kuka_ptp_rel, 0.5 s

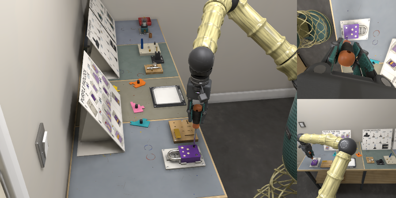R joints 130 21 74 108 -54 -80 -2, 583 87 191, -1 0 -100, 99 -17 -1, 30. Torso joints 478. Base. Camera 679 1081 930, 7 -83 -56, -100 -8 -1

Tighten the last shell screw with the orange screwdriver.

PTP_REL {A1 9.76, A2 -3.59, A3 -10.89, A4 0.52, A5 8.72, A6 8.90, A7 51.94}
GRIP(21.0)
